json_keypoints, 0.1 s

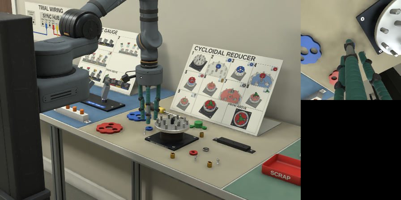R 497 17 50, 0 0 -100, 15 -99 0, 40. Base. Camera -650 -1079 655, 69 65 -32, 69 -72 1
{"arm": {"points": [496.6, 17.1, 170.0, 492.1, 46.9, 49.9, 501.3, -12.8, 50.0]}, "base": [0.0, 0.0, 0.000]}

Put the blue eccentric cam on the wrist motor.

{"arm": {"points": [498.7, 16.4, 161.0, 492.9, 45.9, 40.9, 504.7, -13.3, 41.0]}}
